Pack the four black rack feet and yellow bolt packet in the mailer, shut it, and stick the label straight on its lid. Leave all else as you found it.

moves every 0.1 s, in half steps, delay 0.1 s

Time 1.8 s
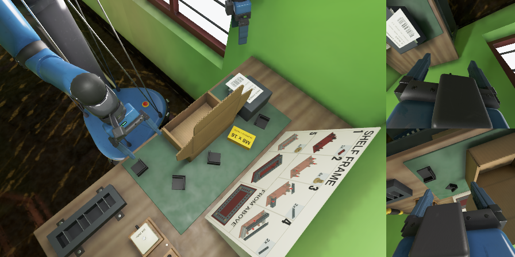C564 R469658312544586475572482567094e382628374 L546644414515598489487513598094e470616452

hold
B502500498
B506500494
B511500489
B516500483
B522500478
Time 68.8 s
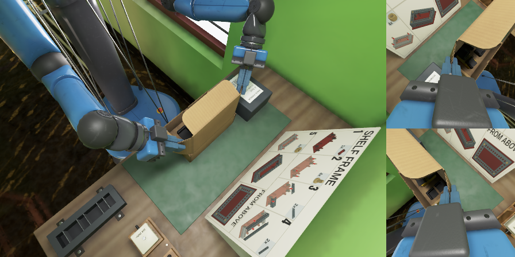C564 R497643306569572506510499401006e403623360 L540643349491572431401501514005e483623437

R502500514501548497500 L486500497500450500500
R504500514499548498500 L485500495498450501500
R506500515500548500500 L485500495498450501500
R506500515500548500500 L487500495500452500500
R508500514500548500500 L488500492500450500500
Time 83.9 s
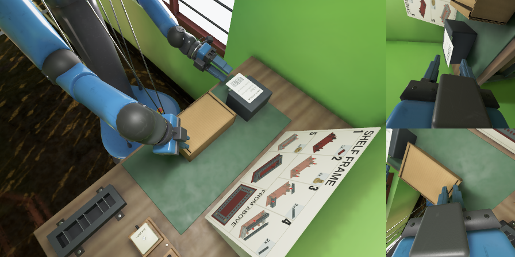C564 R499650310539590518497521402014e417616350 L537662381579525445482597519050e446624476

L529498486
L534498482
L529498481
L519498488
hold
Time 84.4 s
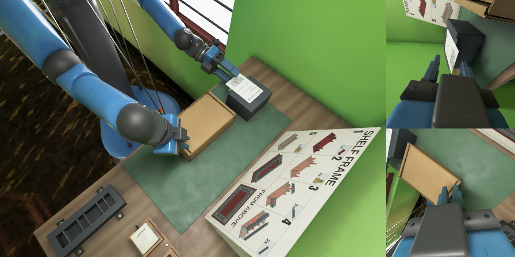C564 R499650310539591518497521402014e417616350 L544661377579525445482597519050e449625470

hold
L498498501
R500500500500500500492 L500498500500500500460
R500500500 L500500500500500500460
L500500500500500500460
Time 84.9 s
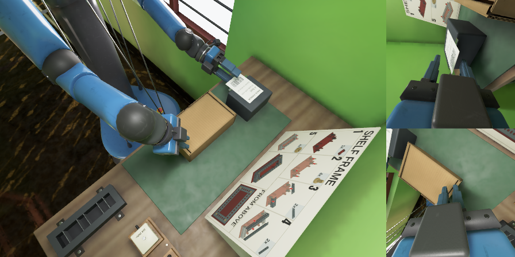C564 R499650310539591518497521402014e417616350 L544661377579525445482597519048e449626470

L499500498500500500460
hold
hold
hold
hold
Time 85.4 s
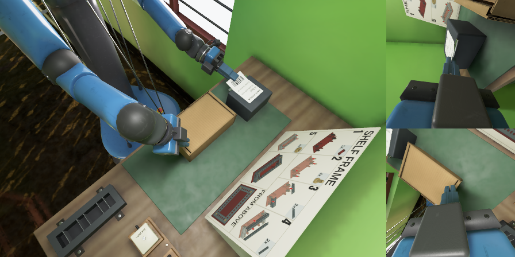C564 R499650310539591518497521402002e417616350 L544661377579525445482597519000e449626470

L499496503
L494476507
L489454511
L484438509
L478440500
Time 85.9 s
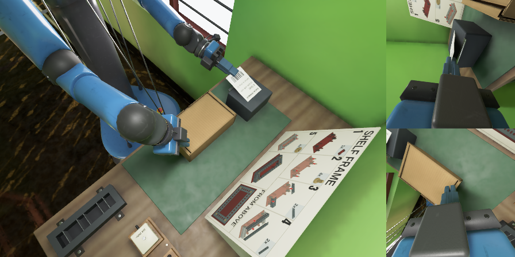C564 R499650310538591518497521402002e417616350 L542653379579526445482597519000e447625473

L462456472
L446478444
L438490428
L436498425
L435500423
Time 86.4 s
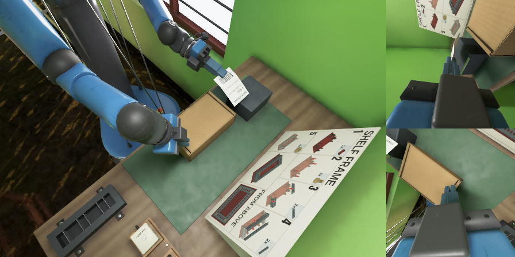C564 R499650310538591518497521402002e417616350 L527646364580525445482597519000e455626472

L434502424
L434502426
L435502427
L443502435
L454500448
